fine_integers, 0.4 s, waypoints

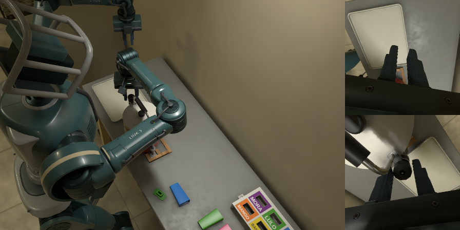R 331 138 189, 0 0 -100, -91 41 0, 32. L 420 380 247, 0 0 -100, 95 -31 0, 16. Base. Camera 63 -684 1214, 29 53 -80, 90 -44 4
33131,13819,18931,-17003,26346,13,3183,42014,38008,24704,-25364,-18498,29,1637,0,0,0

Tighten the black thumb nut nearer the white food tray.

33141,13809,18924,-26945,16060,50,3183,42003,38004,24718,-25365,-18499,29,1637,0,0,0
